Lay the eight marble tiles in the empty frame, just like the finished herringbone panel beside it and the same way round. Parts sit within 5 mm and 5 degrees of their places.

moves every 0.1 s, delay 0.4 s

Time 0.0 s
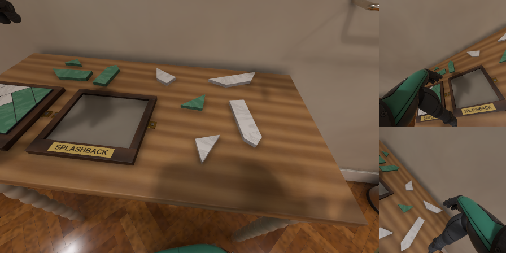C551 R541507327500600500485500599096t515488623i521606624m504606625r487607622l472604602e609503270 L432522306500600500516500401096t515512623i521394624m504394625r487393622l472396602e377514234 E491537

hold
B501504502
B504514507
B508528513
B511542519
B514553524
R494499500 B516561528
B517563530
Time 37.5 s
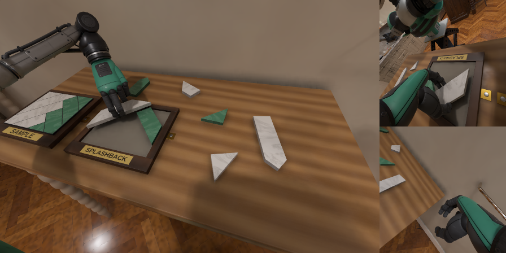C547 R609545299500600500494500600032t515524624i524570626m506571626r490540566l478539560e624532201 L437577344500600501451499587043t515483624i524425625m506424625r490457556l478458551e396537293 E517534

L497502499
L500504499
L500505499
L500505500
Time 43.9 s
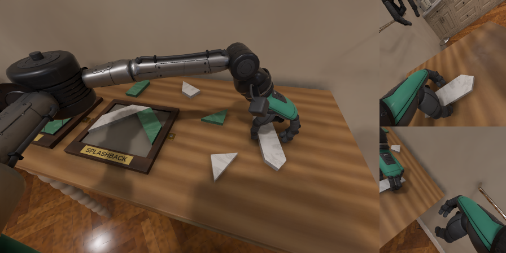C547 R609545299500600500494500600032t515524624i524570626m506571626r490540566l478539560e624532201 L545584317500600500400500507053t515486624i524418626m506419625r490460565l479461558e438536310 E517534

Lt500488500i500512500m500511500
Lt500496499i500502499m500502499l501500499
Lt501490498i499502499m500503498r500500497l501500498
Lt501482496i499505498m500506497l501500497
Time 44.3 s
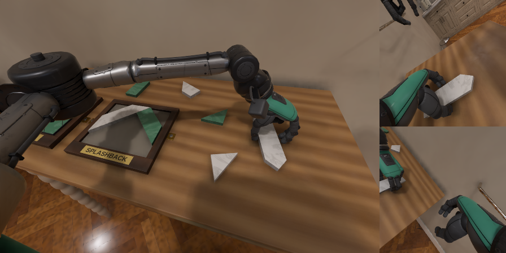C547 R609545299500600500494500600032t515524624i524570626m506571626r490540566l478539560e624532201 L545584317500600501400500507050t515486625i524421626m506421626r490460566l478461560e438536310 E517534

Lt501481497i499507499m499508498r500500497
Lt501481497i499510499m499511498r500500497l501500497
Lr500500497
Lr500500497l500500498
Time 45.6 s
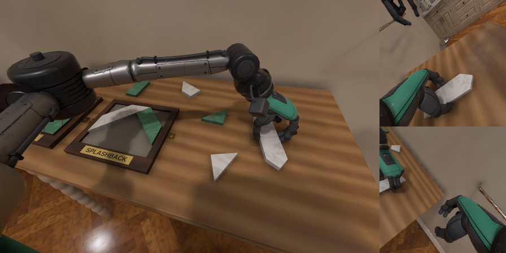C547 R609545299500600500494500600032t515524624i524570626m506571626r490540566l478539560e624532201 L545583317500600501400500507043t515482624i523424625m506424625r490459557l479460552e438535310 E517534

L455485506500512502500e468500494
L446493506500514502500e462503491
L439497507500516503500e458505488
L435499507500517503500e459506486
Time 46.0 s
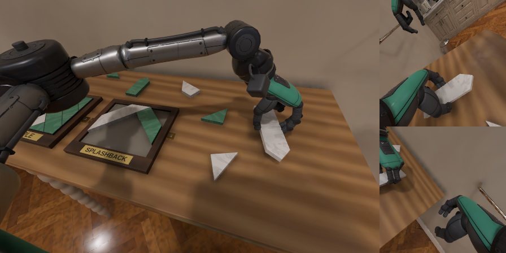C547 R609544299500600500494500600032t515524624i524570626m506571626r490540566l478539560e623532201 L540572317499600501401499512043t515482624i523424625m506424625r490459557l478459552e433530310 E517534

L434500507500517503500e461505484
L434500507501517503500e463503482
L434499507501517503500e466501481
L434500507501518504500e470501481
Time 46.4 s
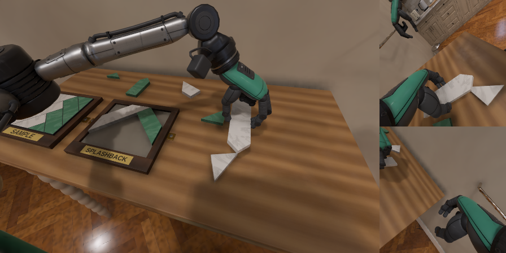C547 R609545299500600500494500600032t515524624i524570626m506571626r490540566l478539560e624532201 L518569320496600502405496531043t515482624i523424625m506424625r490457556l478458551e417532305 E517534

L434500508501518504500e472500480
L434500508501517503500e472500478
L433500507502517503500e475499478
L433500507502517503500e477499478
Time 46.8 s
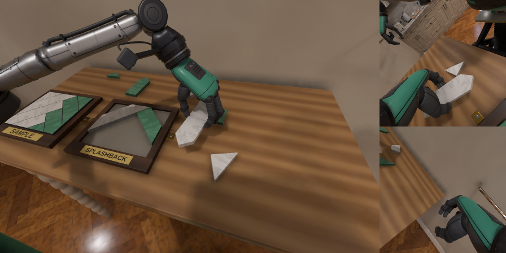C547 R609545299500600500494500600032t515524624i524570626m506571626r490540566l478539560e624532201 L492569322494600505415492552043t515482624i523424625m506424625r490457556l478458551e402533297 E517534

L433499507502517503500e479498478
L435502507502517503500
L439505507502516503500
L452511505502513502500
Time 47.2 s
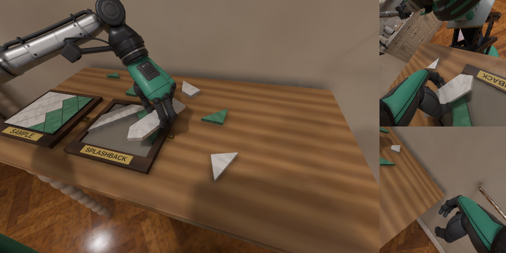C547 R609545299500600500494500600032t515524624i524570626m506571626r490540566l478539560e624532200 L466570325492599509430487570043t515482624i523424625m506424625r490457556l478458551e392533288 E517534

L468517503501508502500
L484516501500504502500
L494509500
L499502500
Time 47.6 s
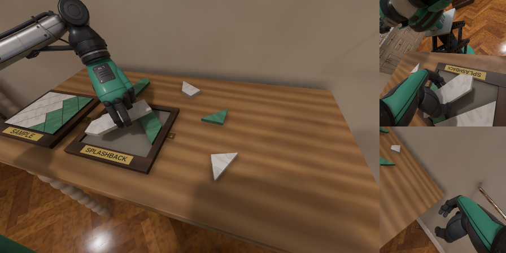C547 R609545299500600500494500600032t515524624i524570626m506571626r490540566l478539560e624532201 L441571328492599514448484584043t515482624i523424625m506424625r490457556l478458551e385533280 E517534

hold
hold
hold
L500501500
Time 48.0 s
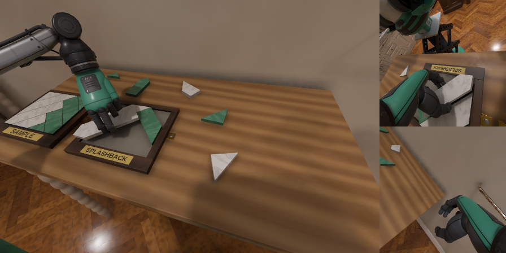C547 R609545299500600500494500600032t515524624i524570626m506571626r490540566l478539560e624532201 L435576329491598515453483586043t515482624i523424625m506424625r490457556l478458551e384534279 E517534

L500503500501500499500
L500505500
L500505499
L500505499
L500504499
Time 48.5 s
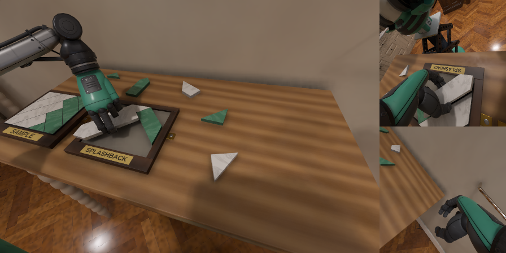C547 R609545299500600500494500600032t515524624i524570626m506571626r490540566l478539560e624532201 L435577329491598515453482586043t515482624i523424625m506424625r490457556l478458551e384534279 E517534

L500504500
L500504500
L500503500
hold
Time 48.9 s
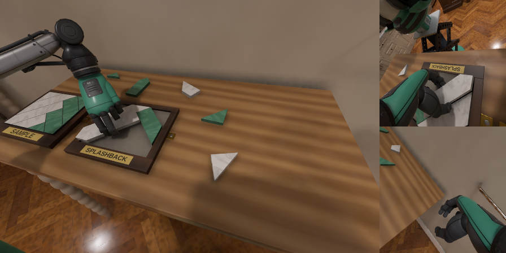C547 R609545299500600500494500600032t515524624i524570626m506571626r490540566l478539560e624532201 L435579329492598516452482586043t515482624i523424625m506424625r490457556l478458551e384535278 E517534

hold
L500500499t501489498i500505499m500506498
Lt500499500i500501500m500501500
Lt500501500i500499500m500499500
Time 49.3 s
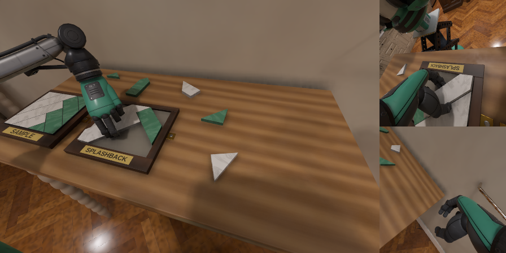C547 R609545299500600500494500600032t515524624i524570626m506571626r490540566l478539560e624532201 L435581329492598516452482586043t515482624i523424625m506424625r490457556l478458551e384535278 E517534

L500499500t500501500i500498500m500498500
Lt500502500i500498500m500498500
Lt500503500i500497500m500497500
Lt500504500i500496500m500496500r500501504l501502502
Li500497500m500497500l500501503
Lr500502507l501502506
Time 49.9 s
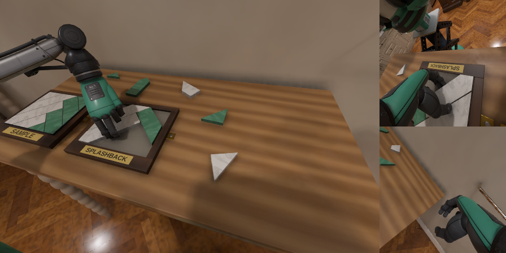C547 R609545299500600500494500600032t515524624i524570626m506571626r490540566l478539560e624532201 L435581329492598516452482586047t514484624i523422625m506422625r490457556l478458551e384535278 E517534

Ll500500504
L500496500t501494500i500505500m500505500r500501506l501501505
L500487500t501489500i500511500m500511500
L507479501499500500500t500501500i500499500m500499500r500500502l500500502
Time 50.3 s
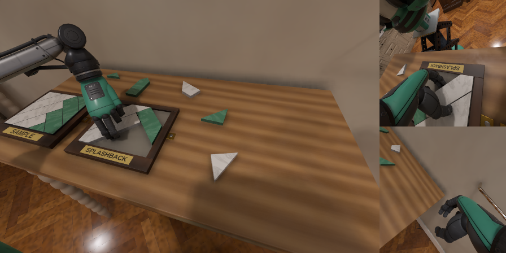C547 R609545299500600500494500600032t515524624i524570626m506571626r490540566l478539560e624532201 L435581329492598516452482586054t514488624i523418625m506418625r490459560l478460554e384535278 E517534

L521475502l500500501
L538479504498501499500t500507500e520496526
L554488506497502499500e528497533
L565495507496502498500e536499537
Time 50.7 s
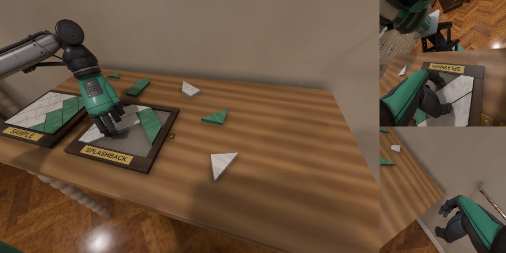C547 R609545299500600500494500600032t515524624i524570626m506571626r490540566l478539560e624532201 L436577329492598515452483586041t515481625i524425626m506425626r490460566l479461559e384534279 E517535

L570499507496502498500e542501537
L570499507496502498500e547501535
L570500507496502498500e551502532
L571500507496502497500e556502529
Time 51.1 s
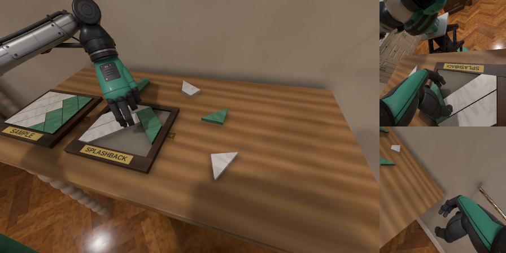C547 R609544299500600500494500600032t515524624i524570626m506571626r490540566l478539560e624532201 L455571331493599512454487588054t515488625i524419625m506418625r490460566l479461559e395533291 E517534

L571500507497502497500e558501524
L570502507497502498500e562501519
L566505507497502498500e562501513
L555512506497502498500e554503507
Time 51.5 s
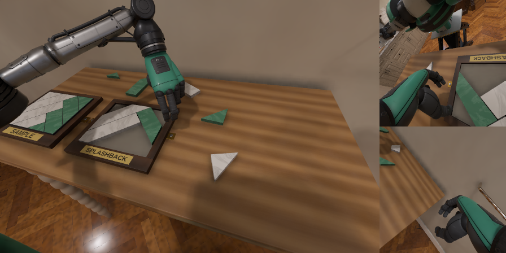C547 R609545299500600500494500600032t515524624i524570626m506571626r490540566l478539560e624532201 L483571334496600505456493590055t515488625i524418625m506418625r490460566l479461560e415534305 E517534

L536520504
L518521502
L505512502
L500503501
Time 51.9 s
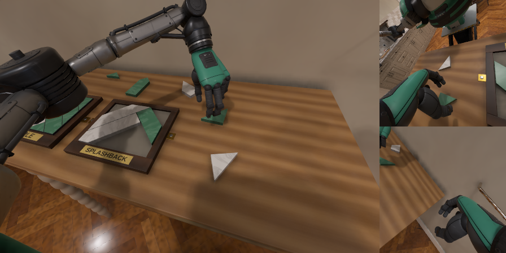C547 R609545299500600500494500600032t515524624i524570626m506571626r490540566l478539560e624532201 L509573337498600500459499591055t515488625i524418625m506418625r490460566l479461560e439534311 E517534

hold
hold
hold
L500502500
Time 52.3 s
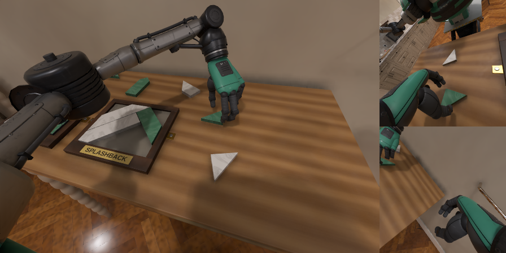C547 R609545299500600500494500600032t515524624i524570626m506571626r490540566l478539560e624532201 L514578337499600500459500591055t515488625i524418625m506418625r490460566l479461560e444536311 E517534

L500504500500500499500
L500506500
L500506500
L500506500
L500506500
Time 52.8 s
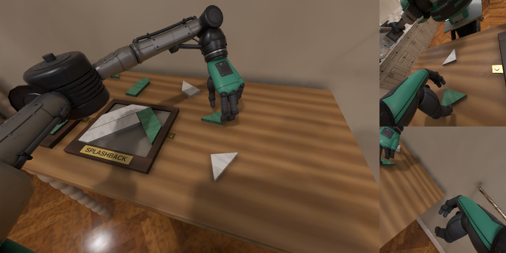C547 R609545299500600500494500600032t515524624i524570626m506571626r490540566l478539560e624532201 L514578337499600500459499591055t515488625i524418625m506418625r490460566l479461560e444537311 E517534

L499506500
L500506500
L500506500
L500506500
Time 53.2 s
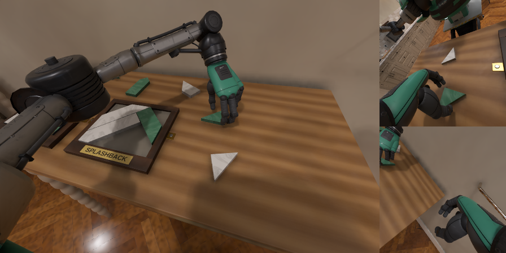C547 R609545299500600500494500600032t515524624i524570626m506571626r490540566l478539560e624532201 L514581337500600500459500591055t515488625i524418625m506418625r490460566l479461560e444538310 E517534

L500506500
L499505500
L500500500
hold
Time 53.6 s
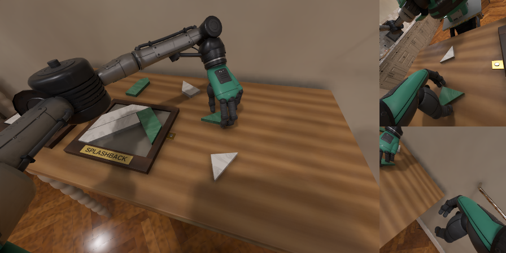C547 R609545299500600500494500600032t515524624i524570626m506571626r490540566l478539560e624532201 L514584337500600500459500591055t515488625i524418625m506418625r490460566l479461560e444539310 E517534

L500500500
hold
hold
hold
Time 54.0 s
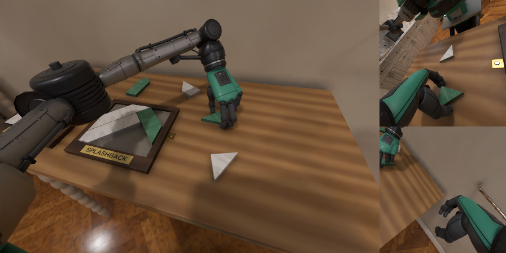C547 R609545299500600500494500600032t515524624i524570626m506571626r490540566l478539560e624532201 L514584338500600500459500591055t515488625i523419625m506418625r490460566l479461560e444540311 E517534

L499499500m500499500
L499499500500500501500t500497500i500503500m500503500
Lt500491500i500508500m500508500
Lt500488500i500512500m500512500
Lt500489500i500512500m500512500
Lt500499500i500501500m500501500
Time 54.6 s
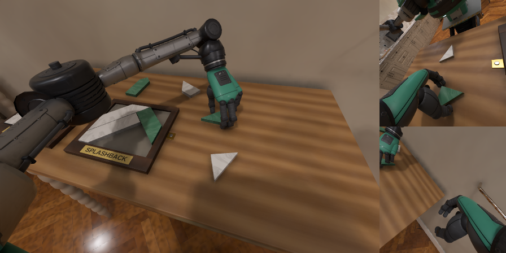C547 R609545299500600500494500600032t515524624i524570626m506571626r490540566l478539560e624532201 L514584337500600500459500591054t515488625i523419625m506418625r490460566l479461560e444540310 E517534

Lt500494498i500500499m500501498r500500498l500500499
Lt501488497i499502499m500502498r500500497l501500497
Lt501489498
Lt501490498i499507499m500506499r500500497
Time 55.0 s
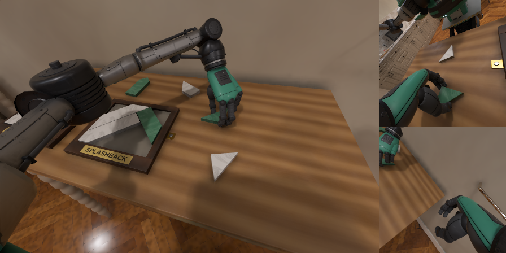C547 R609545299500600500494500600032t515524624i524570626m506571626r490540566l478539560e624532201 L514584337499600500459499591038t515481625i524428626m506428626r490460566l479461560e444539310 E517534

Lm500507499r500500497l500500498
Ll500500498
Lr500500497l500500498
Lt500489498l500499498
hold
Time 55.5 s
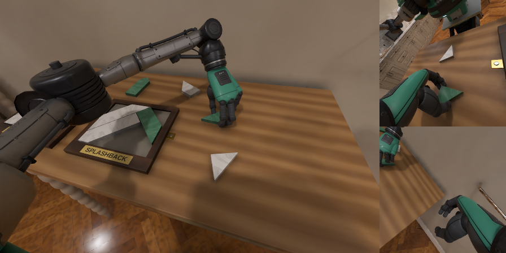C547 R609545299500600500494500600032t515524624i524570626m506571626r490540566l478539560e624532201 L514584337499600500459499591037t515479624i524427625m506426625r490460562l479461557e444539310 E517534

L500497499r500499497l500499498
L500491499
L499484500500499500500
L499477500r500499499l500499498
